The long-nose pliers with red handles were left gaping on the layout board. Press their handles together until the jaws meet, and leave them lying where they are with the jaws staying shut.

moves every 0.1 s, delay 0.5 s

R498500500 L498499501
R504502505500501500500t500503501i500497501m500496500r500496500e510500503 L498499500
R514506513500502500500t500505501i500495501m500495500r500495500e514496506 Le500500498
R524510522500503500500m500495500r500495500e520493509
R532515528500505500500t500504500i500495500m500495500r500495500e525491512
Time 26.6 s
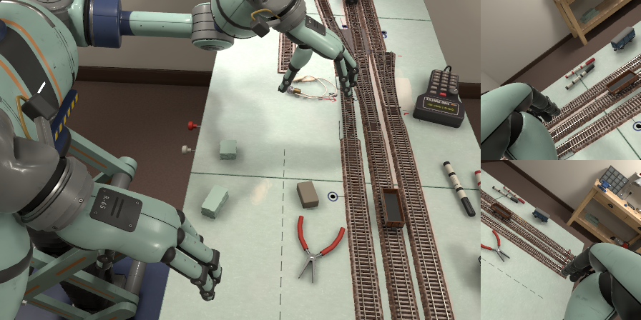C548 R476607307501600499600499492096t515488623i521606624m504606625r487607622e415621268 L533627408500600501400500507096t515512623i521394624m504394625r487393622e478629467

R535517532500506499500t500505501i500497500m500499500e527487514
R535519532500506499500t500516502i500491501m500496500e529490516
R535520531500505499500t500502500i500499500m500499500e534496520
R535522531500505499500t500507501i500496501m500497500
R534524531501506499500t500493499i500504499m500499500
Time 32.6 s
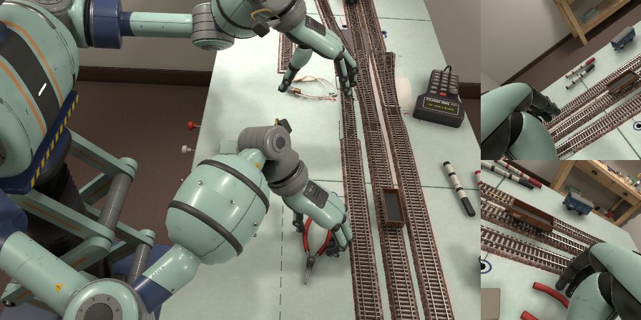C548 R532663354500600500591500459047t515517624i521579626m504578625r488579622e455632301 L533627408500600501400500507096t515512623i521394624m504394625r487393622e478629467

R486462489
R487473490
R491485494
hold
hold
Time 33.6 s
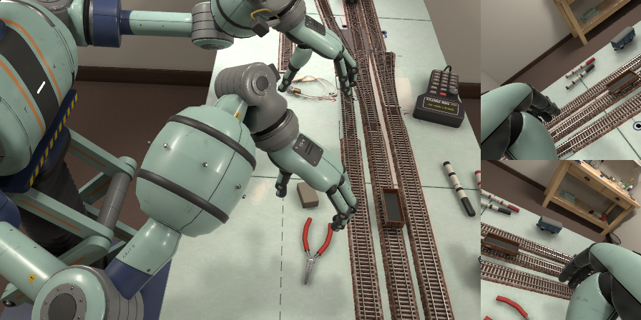C548 R525633348500600500591500458078t515500625i521593626m504593625r487593622e454617298 L532627408500600501400500507096t515512623i521394624m504394625r487393622e478629467

hold
hold
hold
hold
hold
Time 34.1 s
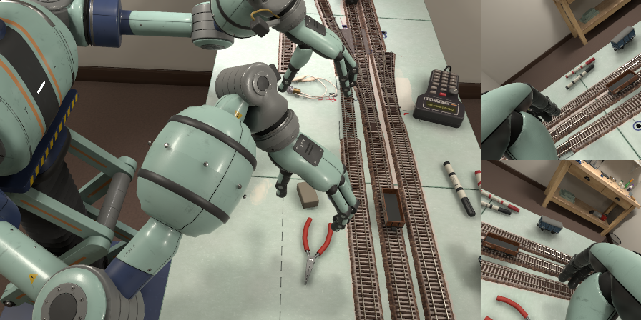C548 R525633348500600500591500458078t515500625i521593626m504593625r487593622e454617298 L532627408500600501400500507096t515512623i521394624m504394625r487393622e478629467

hold
hold
hold
hold
hold
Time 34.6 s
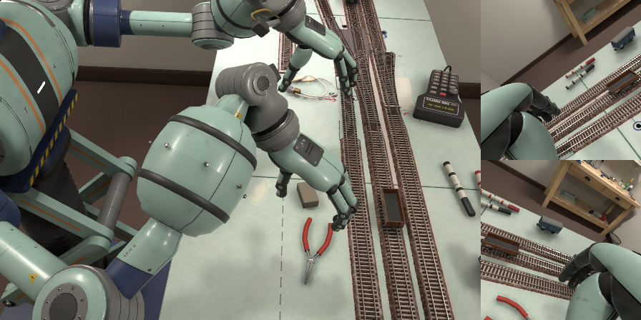C548 R525633348500600500591500458078t515500625i521593626m504593625r487593622e454617298 L532627408500600501400500507096t515512623i521394624m504394625r487393622e478629467

hold
hold
hold
hold
hold
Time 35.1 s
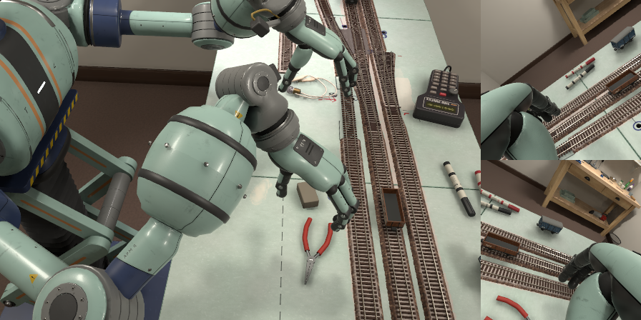C548 R525633348500600500591500458078t515500625i521593626m504593625r487593622e454617298 L533627408500600501400500507096t515512623i521394624m504394625r487393622e478629467

done
